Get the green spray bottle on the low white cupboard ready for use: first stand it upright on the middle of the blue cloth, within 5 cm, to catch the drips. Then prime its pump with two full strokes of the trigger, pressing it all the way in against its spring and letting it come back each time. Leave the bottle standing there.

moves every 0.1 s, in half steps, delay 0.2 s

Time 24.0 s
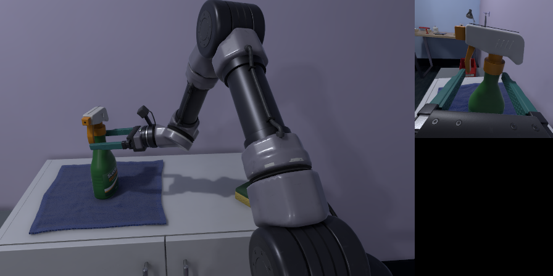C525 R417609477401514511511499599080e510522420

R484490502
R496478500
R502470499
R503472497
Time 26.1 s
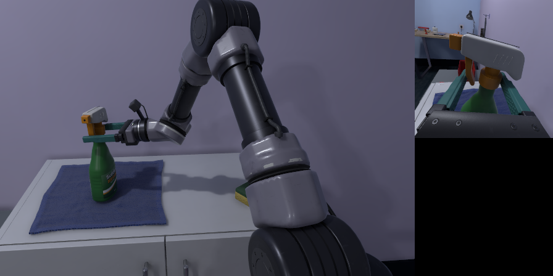C525 R413604478401513511511495599066e508520417

R501504497504500500500
hold
R504498498503500501500
hold
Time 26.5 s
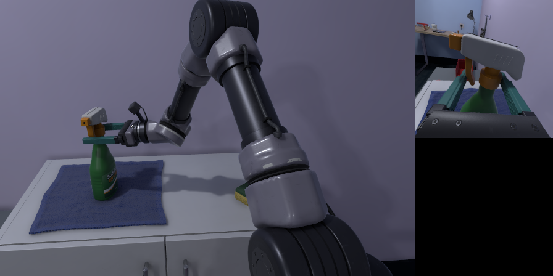C525 R412604477401512512510491599066e507520418

hold
R501498497502500499514
hold
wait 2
R502498499
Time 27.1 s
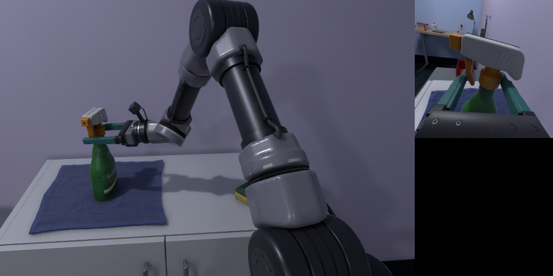C525 R413604477401512512510491599066e507520418

hold
R501498497
R501500493503500501500
R501504487
R502508488497500499500
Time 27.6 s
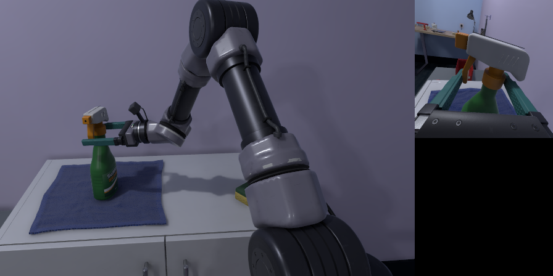C525 R413605477401512512511490599080e507521418

R501510493491498499500
R505514496487498499500
R508514494486500497500
R530504494491500499500
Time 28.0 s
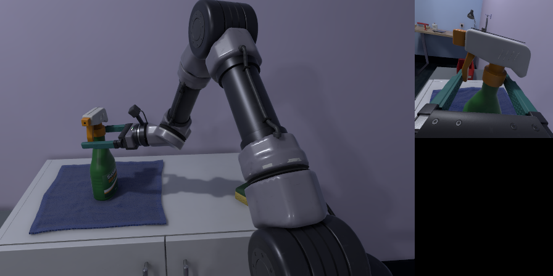C525 R413607476401512510510494599080e507522419

R555492492
R574480491500500500500e547476494
R579468487
R584458489
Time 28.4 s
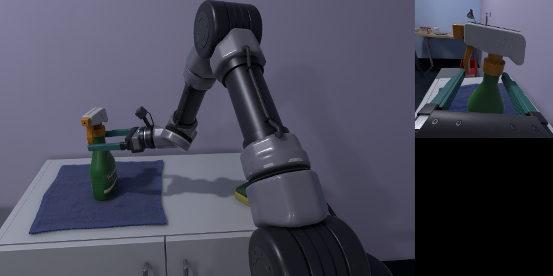C525 R421608475401514510510499600080e513519418

R582454490
R564462493
R541474494
R520486496
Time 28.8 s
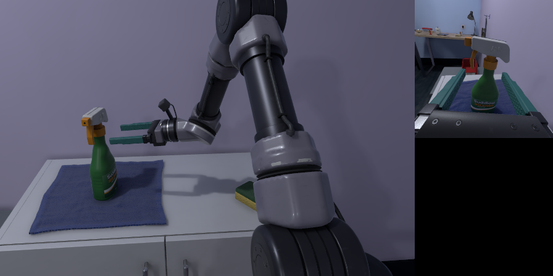C525 R438600473401514510510499599080e522511413

hold
hold
hold
hold
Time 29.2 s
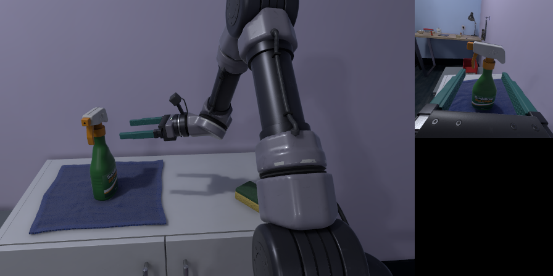C525 R441598473401514510510499600080e524510412

hold
hold
hold
hold
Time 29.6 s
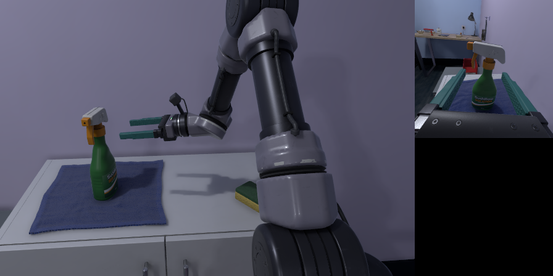C525 R441598473401514510510499600080e524510412

hold
hold
hold
hold
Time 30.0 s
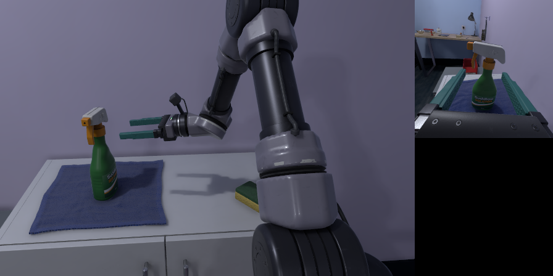C525 R441598473401514510510499600080e524510412

done
